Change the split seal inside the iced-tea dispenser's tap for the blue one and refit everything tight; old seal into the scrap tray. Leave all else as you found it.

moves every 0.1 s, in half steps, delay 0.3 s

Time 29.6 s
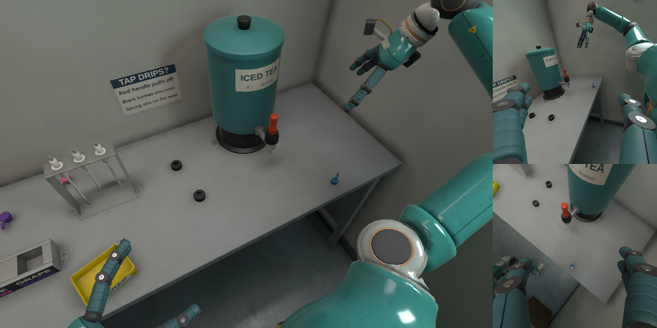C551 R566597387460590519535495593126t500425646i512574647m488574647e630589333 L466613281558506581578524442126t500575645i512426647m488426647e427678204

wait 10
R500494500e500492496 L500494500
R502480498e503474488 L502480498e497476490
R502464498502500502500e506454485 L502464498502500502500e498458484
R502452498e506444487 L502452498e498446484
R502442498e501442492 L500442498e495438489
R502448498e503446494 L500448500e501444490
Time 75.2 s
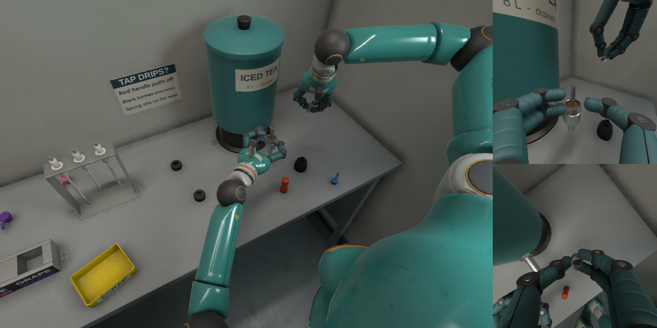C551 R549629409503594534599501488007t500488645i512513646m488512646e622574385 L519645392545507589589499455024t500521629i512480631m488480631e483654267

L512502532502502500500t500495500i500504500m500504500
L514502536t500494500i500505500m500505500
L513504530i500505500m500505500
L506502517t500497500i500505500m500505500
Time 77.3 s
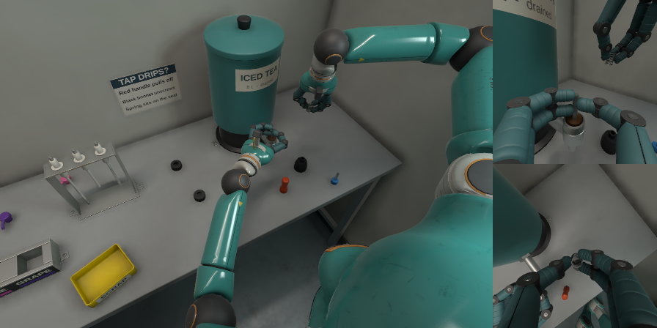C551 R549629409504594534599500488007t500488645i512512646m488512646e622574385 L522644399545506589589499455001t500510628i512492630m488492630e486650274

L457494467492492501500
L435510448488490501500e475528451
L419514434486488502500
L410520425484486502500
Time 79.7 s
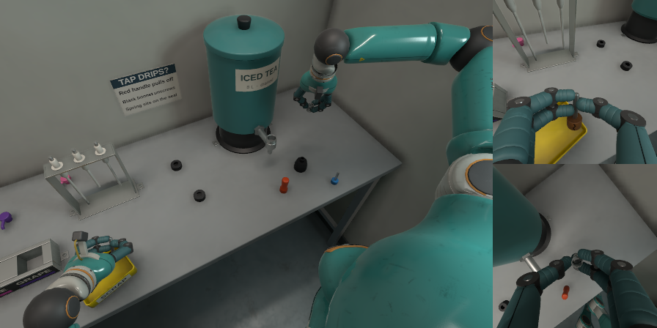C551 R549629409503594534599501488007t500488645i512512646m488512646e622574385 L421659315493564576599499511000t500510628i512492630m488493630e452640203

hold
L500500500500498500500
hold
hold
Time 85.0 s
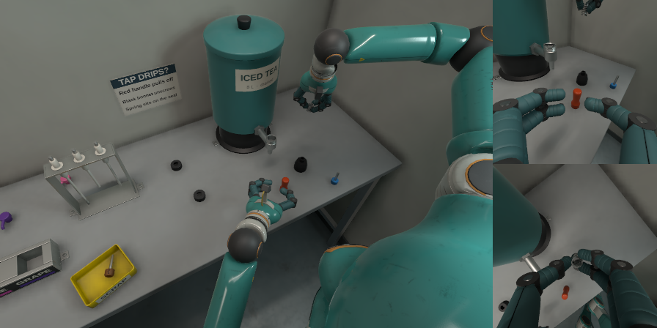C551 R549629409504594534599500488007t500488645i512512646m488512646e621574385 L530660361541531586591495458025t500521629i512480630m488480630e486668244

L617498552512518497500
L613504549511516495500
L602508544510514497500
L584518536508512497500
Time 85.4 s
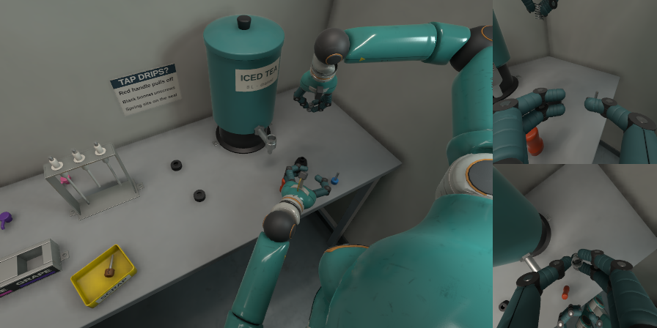C551 R549629409504594534599500488007t500488645i512512646m488512646e622574385 L553660371551523583585498448025t500521629i512480630m488480630e496668254

L554526524506508499500
L525530511
L508522503500502500500
hold
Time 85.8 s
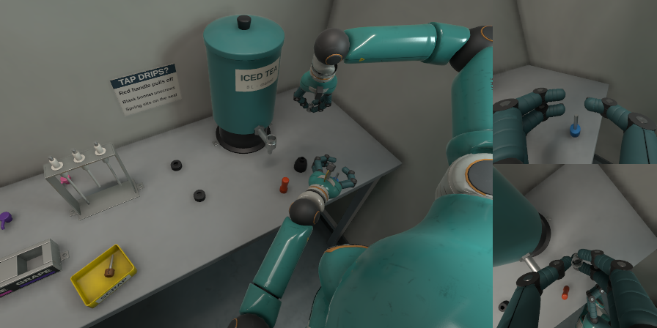C551 R549629409504594534599500488007t500488645i512512646m488512646e621574385 L574662380559516579580500440025t500521629i512480630m488480630e504662267

hold
L500500500500500500500
hold
hold
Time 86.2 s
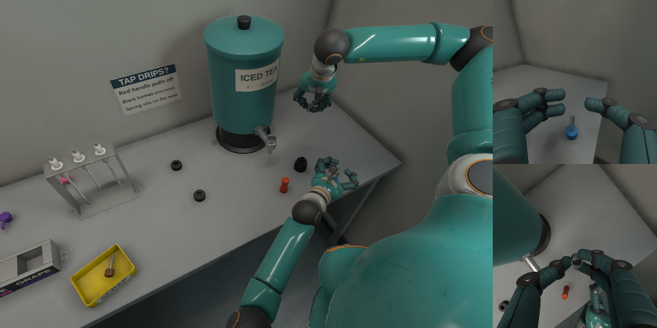C551 R549629409504594534599500488007t500488645i512512646m488512646e622574385 L576666381560515578579500439025t500521629i512480630m488480630e504660270

L500516502
L500532504
L501540506
L503540506t500495500i500504500m500504500
L505536507t500494500i500505500m500505500
L503530506
L502516504t500497500i500505500m500505500
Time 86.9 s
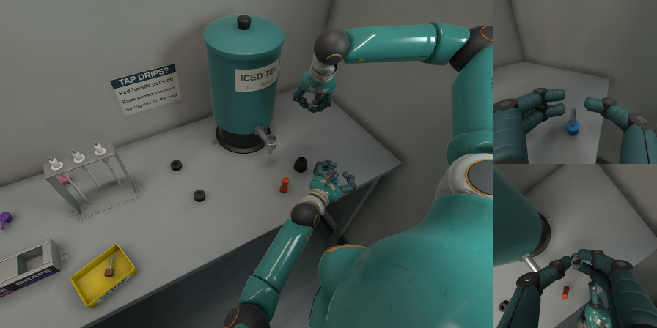C551 R549629409504594534599500488007t500488645i512512646m488512646e622574385 L576671382560515578579500439025t500521629i512480630m488480630e503659271

Lt500498500i500505500m500505500
Lt500498500i500505500m500505500
Lt500497500i500505500m500505500
Lt500496500i500505500m500505500
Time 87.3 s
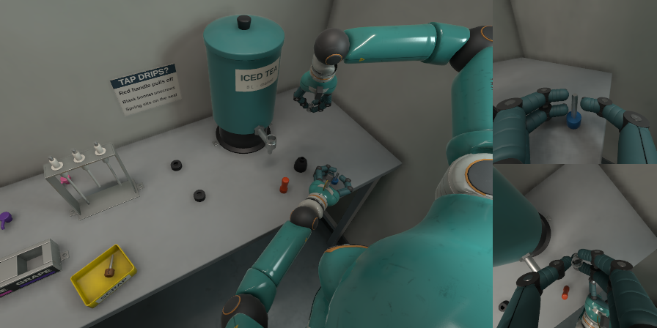C551 R549629409504594534599500488007t500488645i512512646m488512646e622574385 L576677383560515578579500439014t500516629i512485630m488485630e502655275

Lt500496500i500505500m500505500
Lt500501500i500501500m500501500
Lt500499498i500501498m500501498
Lt500496496i500503497m500503497
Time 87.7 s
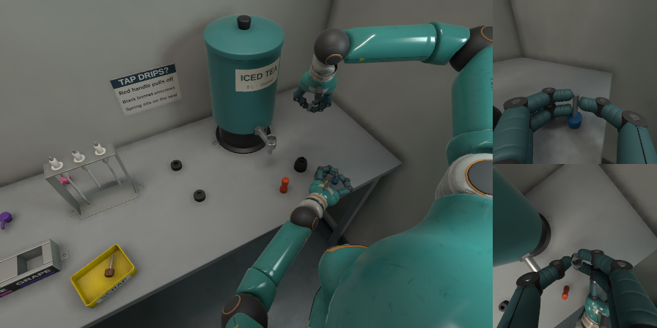C551 R549629409504594534599500488007t500488645i512512646m488512646e622574385 L576677383560515578579500439005t500513630i512490631m488490631e502655275

Lt500493496i500504497m500504497
L500496500t500493496i500505497m500505497
Rt500504499i500496499m500493498 L500476498t500488493i500510495m500510495
L498448498502498498500t500484490i500514492m500514492
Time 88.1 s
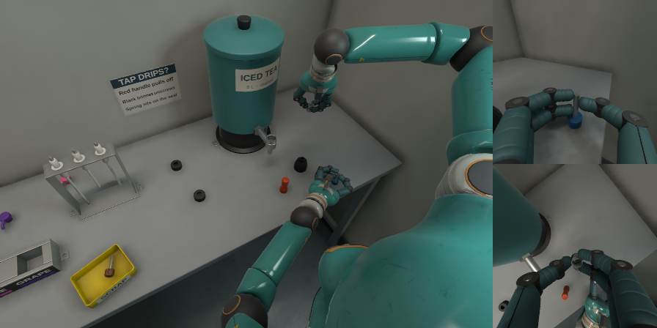C551 R549629409504594534599500488007t500488645i512512646m488512646e622574385 L576677383560516578579500439004t500512628i512491630m488491630e502655275

L490420501502494500500
L475402505500492500500t500484489i500515491m500514491
L463396510500490500500
Rt500507498m500495498 L452400513500488500500
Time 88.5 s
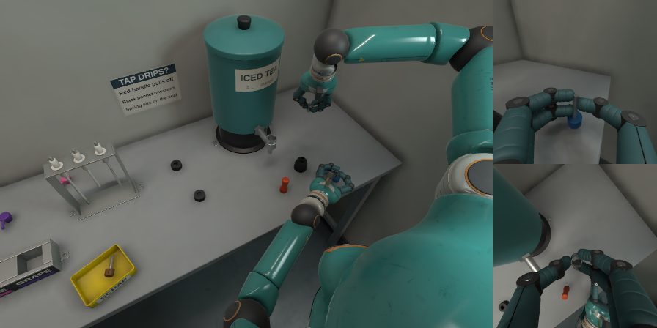C551 R549629409504594534599500488007t500487646i512512646m488511646e622574385 L576670383560515579580500440001t500510628i512492630m488492629e506660270

L442408516500488498500
L431420520500490498500
L414442526500492500500
Rt500507497i500496498 L404462531500492500500e450474516
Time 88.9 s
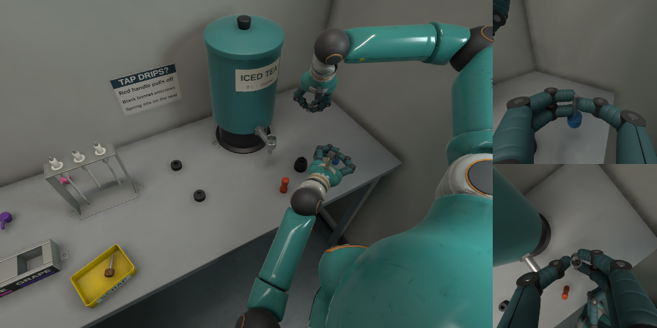C551 R549629409504594534599500488007t500487646i512512646m488511647e622574385 L567648385553515583584500446001t500510628i512492630m488492629e508661270

L397482535500492500500e444474512
L397496535e439472509
L397506535500496500500
L404508531500496500500
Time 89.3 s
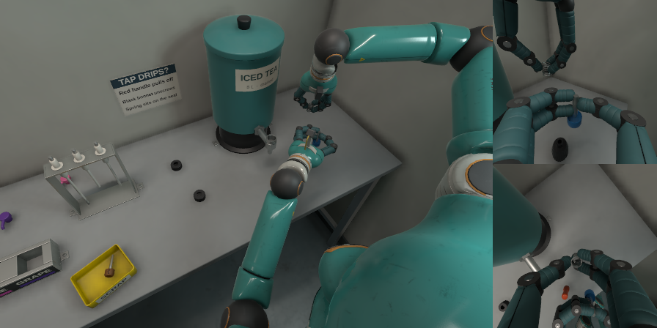C551 R549629409504594534599500489007t500488646i512512646m488511647e622574385 L548637390548515586587499451001t500510628i512492630m488492629e498655274

L425506524500496500500
L450504516
L475502509
hold
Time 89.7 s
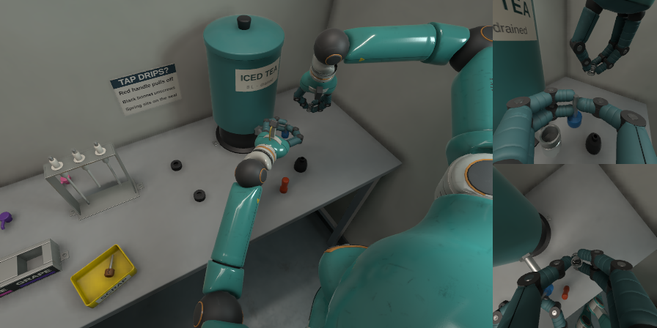C551 R549629409504594534599500488007t500488646i512512646m488511647e622574385 L529637397546515588589499454001t500510628i512492630m488492629e488650276

hold
hold
hold
hold
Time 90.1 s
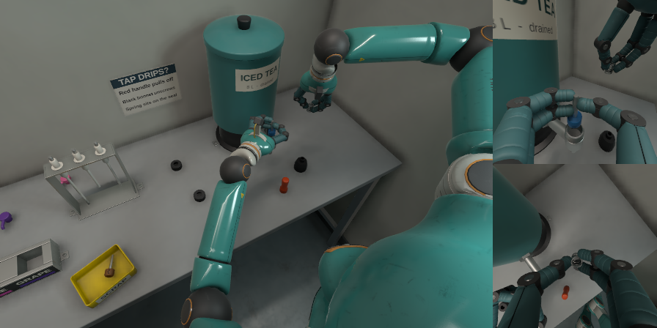C551 R549629409504594534599500488007t500488646i512512646m488511647e622574385 L522638399545515588589500455001t500510628i512492630m488492629e484647276

L504510500498500502500
L506520501496498504500
L504524500496498504500
L502520500498500502500
L500520502
L500522502
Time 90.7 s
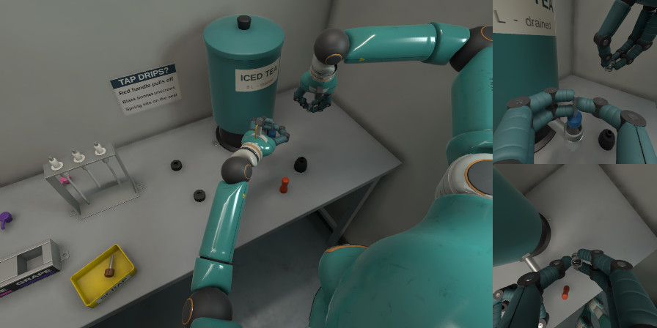C551 R549629409504594534599500488007t500488646i512512646m488511647e622574385 L522640399544517588589500455001t500510628i512492630m488492629e485647276

L502528500
L502528500
L502528500
L502528500
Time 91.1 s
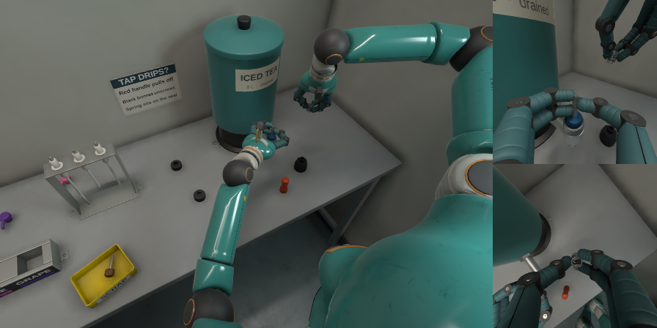C551 R549629409504594534599500488007t500488646i512512646m488511647e622574385 L522644399544518588589500455001t500510628i512492630m488492629e485648276

Lt500485491m500515492e510508497
L502526498t500484489m500514492
hold
hold
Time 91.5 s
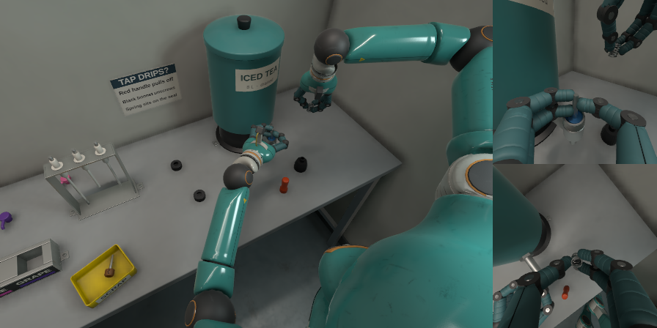C551 R549629409504594534599500488007t500488646i512512646m488511647e621574385 L523647400544517588590500455001t500510628i512492630m488492629e486649275

hold
L500514500
L498504500t500488492i500511493m500511494
Lt500496497i500504498m500504498
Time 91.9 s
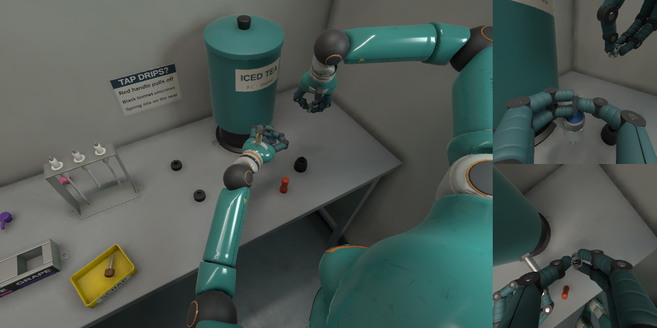C551 R549629409504594534599500488007t500488646i512512646m488511647e621574385 L523647400544517588590500455001t500510628i512492630m488492629e487649275

L500506500t500501500i500499500m500499500
Lt500502500i500498500m500498500
L500504500t500503500i500497500m500497500
L500502500t500504500i500496500m500496500
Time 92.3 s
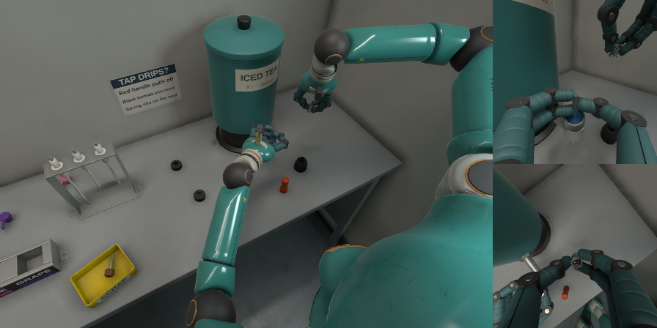C551 R549629409504594534599500488007t500488646i512512646m488511647e621574385 L522647400544518588589500455002t500511628i512492630m488492629e486649276

L500500500t500507502i500492500m500492501
Ri500497499m500493497 Lt500505501
Li500495500
hold
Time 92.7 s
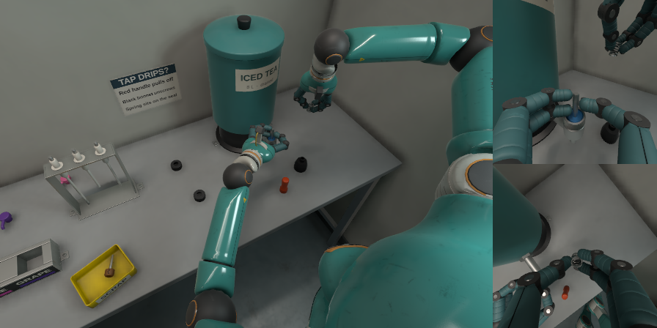C551 R549629409504594534599500488007t500488646i512512646m488511647e622574385 L522647400544518588589500455010t500515628i512488630m488488629e486649275

L500500500
R498502500500498500500t500507497i500496499 L498500496
R487504492498488500500 L490496479
R474504483496476498500 L477494457t500504500i500496500m500496500
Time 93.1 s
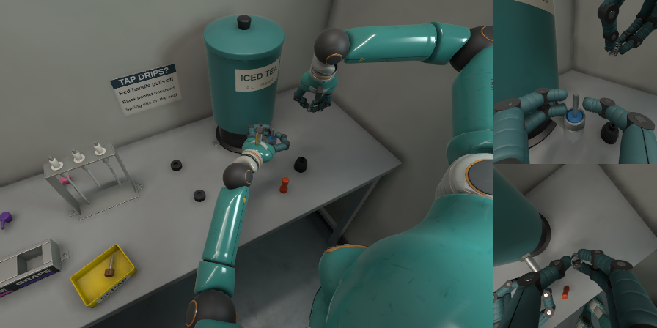C551 R549629409504594534599501488007t500488646i512512646m488511646e622574385 L522647400544518588589500455020t500519629i512482630m488482631e486649275

R459506475494462497500t500508497 L461492433498500500500t500508501i500492500m500492500
R447508470492452499500 L451494416t500508501m500492500
R441508467490448499500i500495498 L448496408496500502500e457528421
R441508467490446497500e465502510 L448500406494502501500t500502500e457522417
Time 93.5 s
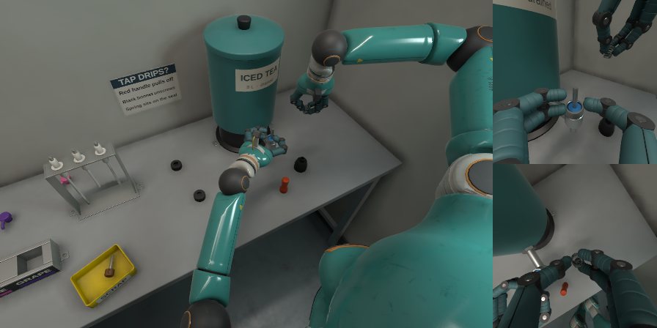C551 R544630406499595532600499506007t500488646i512512646m488511646e619575386 L518645391544519588589500455026t500522629i512479630m488479631e481652268

R443508467492448497500m500492497 L448500406496502502500e457514415
R447508470492452499500 L446498405496500502500e458506413
R459506475492462499500 L448500408496500502500e460502413
R474504483496474500500 L453500416496502502500e465496419
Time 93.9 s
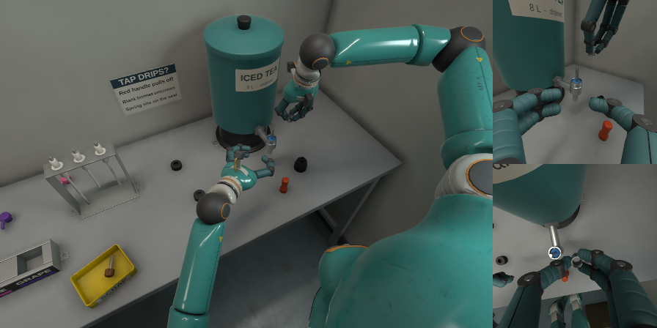C551 R533631399491596525592499540006t500488646i512512646m488511646e613576388 L508645373544522587589500455036t500527630i512474630m488474631e474657255

R487502492498486500500 L463500435496502502500
L475498455
L489500477
R500502500 L497500494
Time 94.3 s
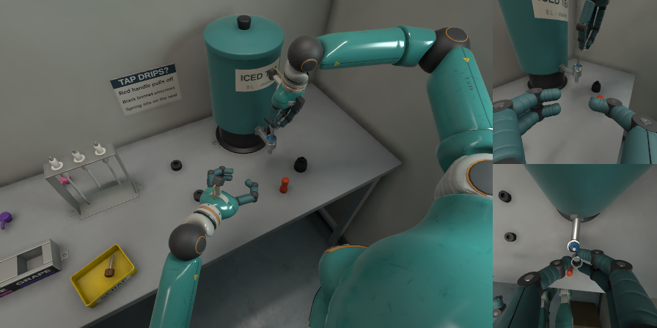C551 R524632394486597518579500562006t500488646i512512646m488511646e607577389 L497645352543525586589500455036t500527630i512474630m488474631e464657233

hold
hold
hold
R491504509
R484510516
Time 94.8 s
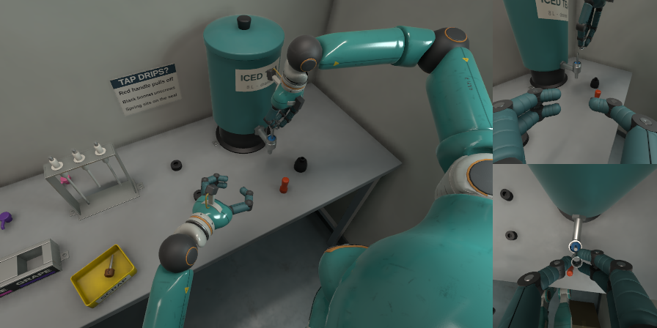C551 R524633395486597517579500562006t500488646i512512646m488511646e607577389 L495645349544526586589500455036t500527630i512474630m488474631e463656230

R486514513
R495516506
R500518500
R500520498
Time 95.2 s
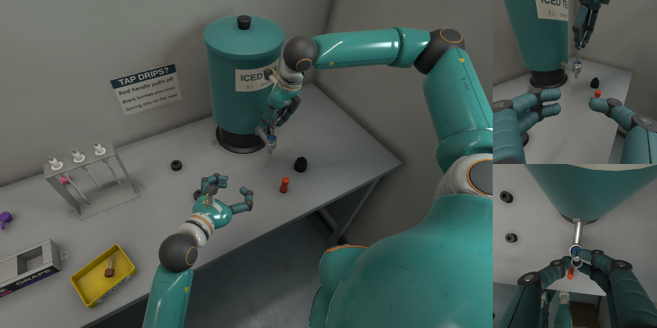C551 R522634397486598517579500562006t500488646i512512646m488511646e605578390 L495645350544526586589500455036t500527630i512474630m488474631e463656230

R500528500
R500536502
R500538500
R500532500t500506497i500496499m500495498
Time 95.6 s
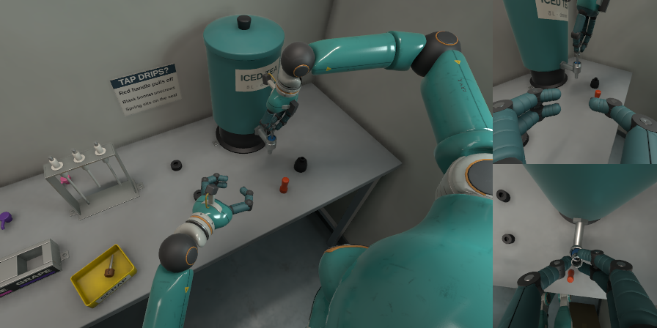C551 R522638397486597517579500562006t500488646i512512646m488511646e604579390 L495645349544526586589500455036t500527630i512474630m488474631e463656230

R500518500t500502499i500499499m500498499
Rt500499500i500501500m500501500
Rt500498500i500502500m500502500
Rt500497500i500503500m500503500
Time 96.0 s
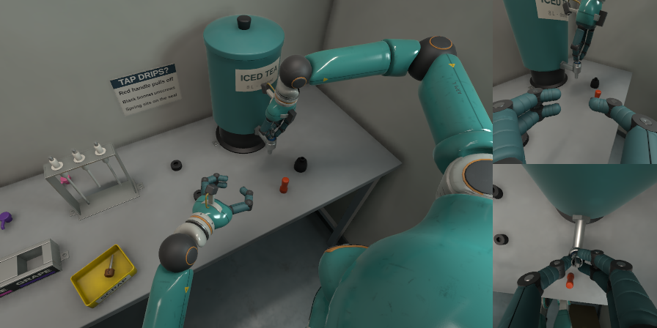C551 R522646397486598517579500562007t500488645i512512646m488512647e604582390 L495645349544526586589500455036t500527630i512474630m488474631e463656230

Rt500496500i500505500m500504500
Rt500493500i500508500m500507500
Ri500505501
Rm500504500
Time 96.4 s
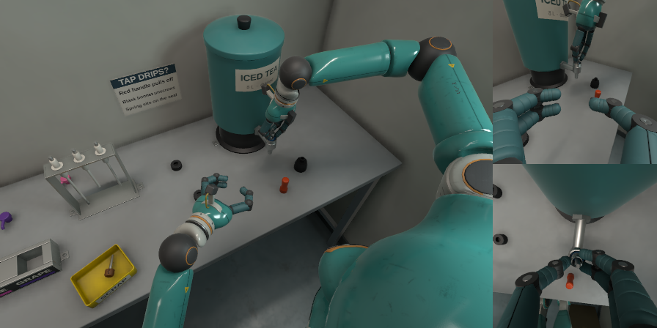C551 R522646397486597517579500562012t500485646i512515646m488514647e604583390 L495645349544526586589500455036t500527630i512474630m488474631e463656230

hold
hold
hold
R500496500
R500478500
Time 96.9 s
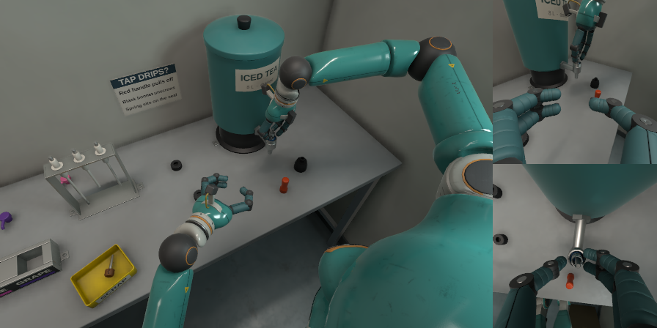C551 R522646397486597517579500562024t500479646i512521647m488520647e604583390 L495645349544526586589500455036t500527630i512474630m488474631e463656230

R500456500t500496500i500503500m500504500
R500434500t500488500i500512500m500512500 L500500500
R500424500t500488500i500512500m500512500
R502434500
R506456499502504500500
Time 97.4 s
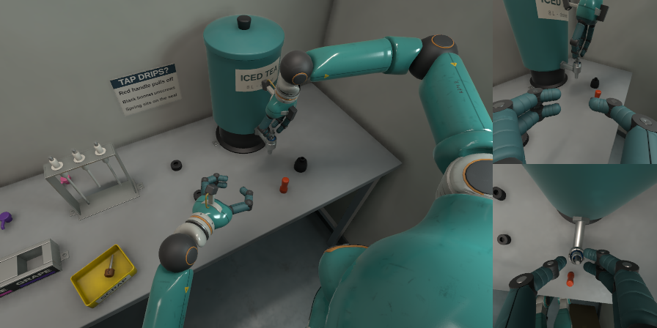C551 R522641397486597517579500562025t500478646i512521647m488521647e604581390 L495645350544526586589500455036t500527630i512474630m488474631e463656230

R514484498504510502500t500498500
R525512497506514503500
R536536498510522503500
R544548499514528504500
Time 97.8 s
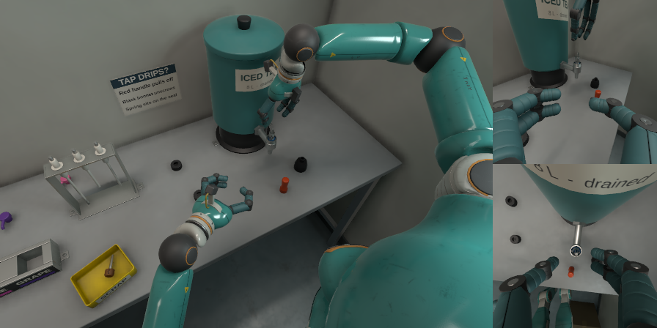C551 R522627397486597518579500561048t500467646i512532647m488532647e605576389 L495645350544526586589500455036t500527630i512474630m488474631e463656230

R547554497515530506500e535504494
R549556496515532506500e533502494
R549558496515532506500
R549558497515532506500
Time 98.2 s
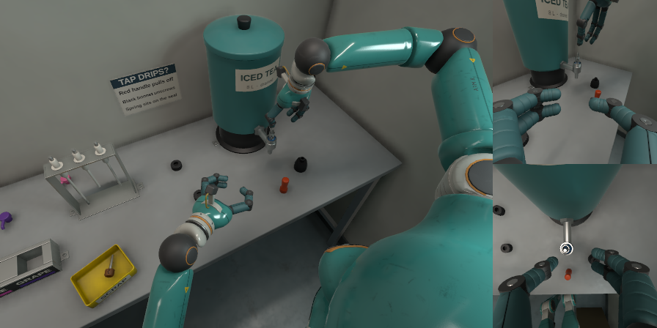C551 R531635397487595529589498545050t500466646i512533647m488533647e613577388 L495645350544526586589500455036t500527630i512474630m488474631e463657230

R549568497513532506500
R547576497513530506500
R539582496512524503500
R527582497508518503500
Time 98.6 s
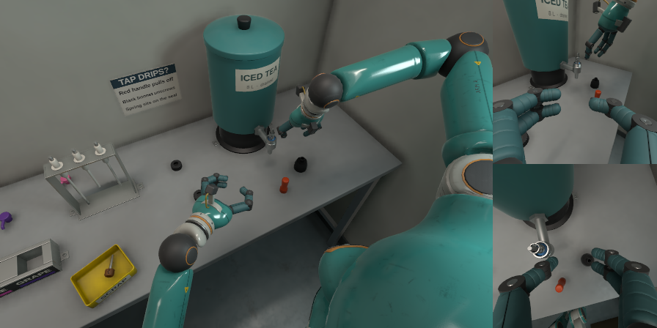C551 R540646396491591541597498525050t500466646i512533647m488533647e617579387 L495645349544526586589500455036t500527630i512474630m488474631e463656230

R514566498504510502500
R506544499
R502522500
R500508500
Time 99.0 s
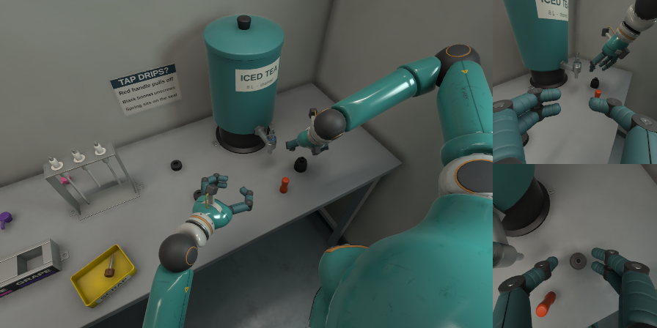C551 R549665396496587549600501506050t500466646i512533647m488533647e617589389 L495645350544526586589500455036t500527630i512474630m488474631e463656230

hold
hold
hold
R500514502502500500500
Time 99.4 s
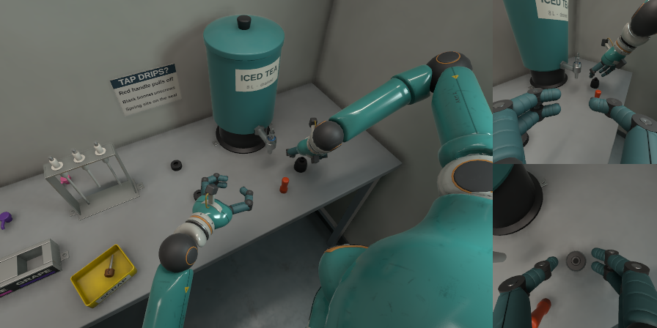C551 R549669396497587550600501506050t500466646i512533647m488533647e617590389 L495645350544526586589500455036t500527630i512474630m488474631e463656230

R500532502
R500544502
R500544500e486522502
R502538500e486516502
R500530500
R500518500
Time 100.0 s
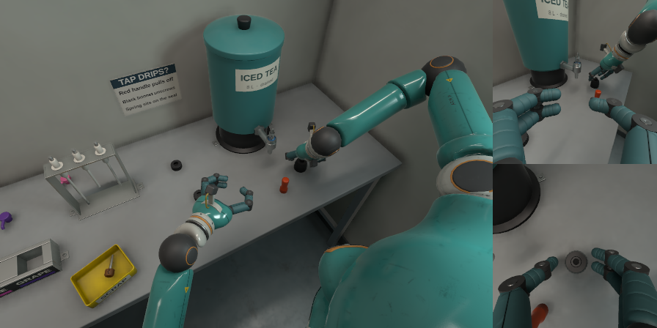C551 R549675396496586550600501506050t500466646i512533647m488533647e615594389 L495645350544526586589500455036t500527630i512474630m488474631e463656230

hold
hold
Rt500505500i500495500m500495500
Rt500512500i500488500m500488500
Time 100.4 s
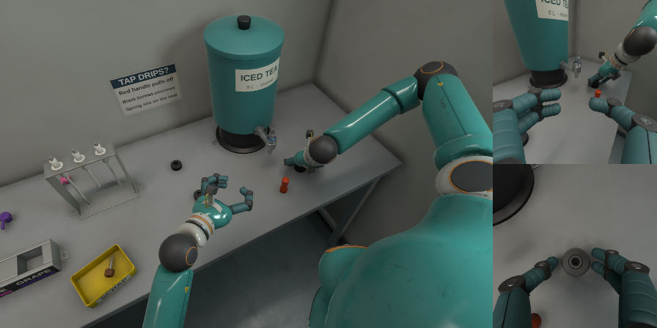C551 R549681396496586550600501506050t500466646i512533647m488533647e613597390 L495645350544526586589500455036t500527630i512474630m488474631e463657230

Rt500507500i500495500m500495500
Rt500509497i500492498m500493498
Rt500520492i500486495m500484495
Rt500530486i500477491m500475491
Rt500530486i500477491m500474490
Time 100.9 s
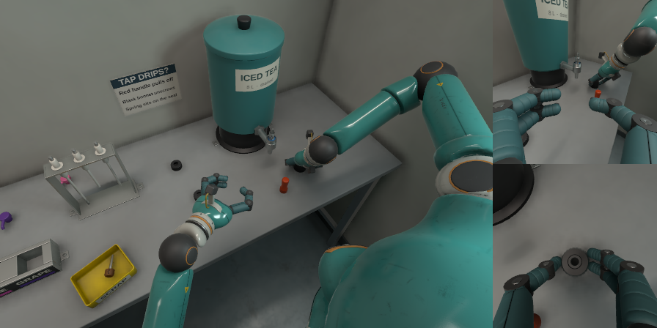C551 R549681396496586550600501506037t500472646i512526647m488527647e613597390 L495645350544526586589500455036t500527630i512474630m488474631e463657230

Rt500525490i500480493m500476492
Rt500520493i500485496m500479494
hold
hold
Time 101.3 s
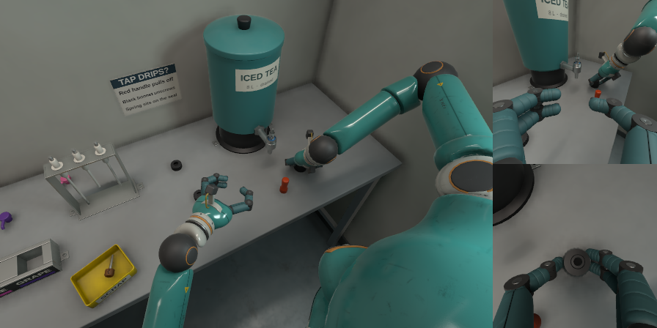C551 R549681396496586551600501506032t500476644i512523645m488527646e613597390 L495645350544526586589500455036t500527630i512474630m488474631e463657230

R498476500502490498500
R496448500502478498500
R488422501502468500500
R478406501502462500500
R470398503502458498500
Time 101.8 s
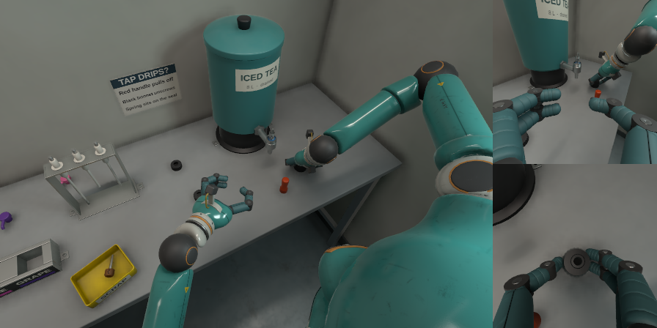C551 R549677396495586551599500511032t500475644i512523646m488526647e616593389 L495645350544526586589500455036t500527630i512474630m488474631e463657230

R466398502502456498500
R463398504502450500500
R461402504502444500500
R463416504504438498500
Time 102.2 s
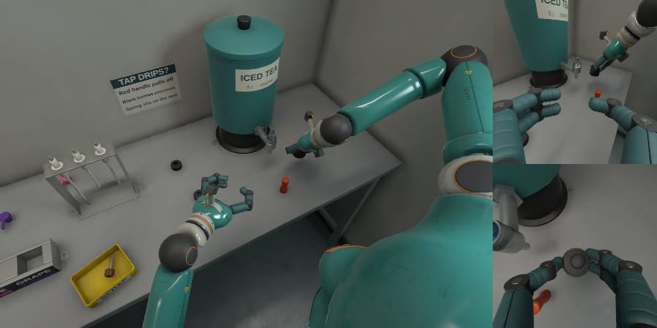C551 R545660396482585550594499535032t500475644i512523646m488526647e622584387 L495645349544526586589500455036t500527630i512474630m488474631e463657230

R467434504504434498500
R471452505504432498500
R475466505504430498500
R479480506506430499500
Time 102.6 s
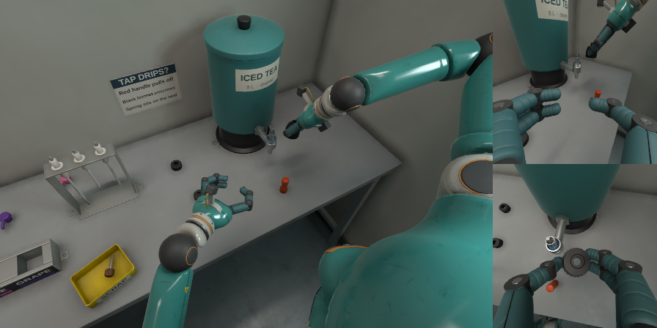C551 R535638397462584539567496574032t500475644i512523646m488526647e631574381 L495645349544526586589500455036t500527630i512474630m488474631e463657230

R479490506506430501500
R481496504504430498500e489498505
R481500504504430498500
R481502504504430498500t500522492i500484495m500478492
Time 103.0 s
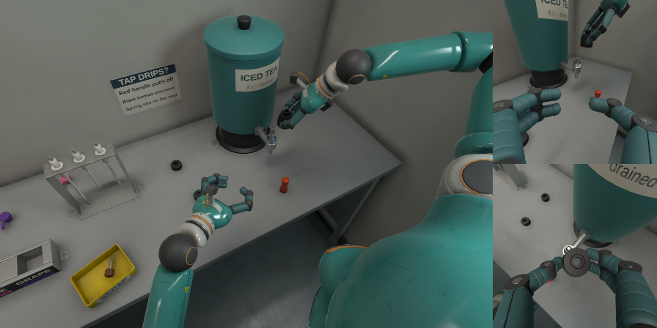C551 R530631397450584521529493596032t500475644i512523646m488526647e634573379 L495645349544526586589500455036t500527630i512474630m488474631e463657230

R484510502504432498500t500521492i500485495
R484512502504442500500t500522492i500484495
R486518502504454500500t500521493i500485496m500479493
R492530501502470500500
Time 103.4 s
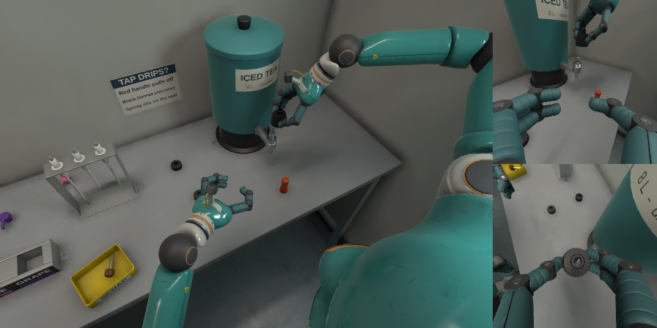C551 R526631398446584496478490597032t500475644i512523646m488526647e630574382 L495645349544526586589500455036t500527630i512474630m488474631e463656230

R496544500502486498500
R500546500
R500542500500498500500
R500524500
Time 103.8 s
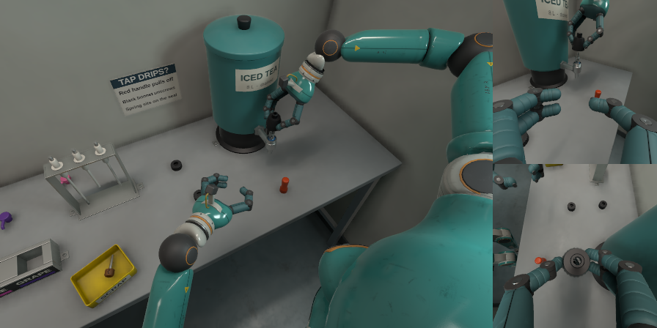C551 R523636398451584480446488583032t500475645i512523646m488526647e622579386 L495645350544526586589500455036t500527630i512474630m488474631e463656230

hold
R500500500
hold
hold
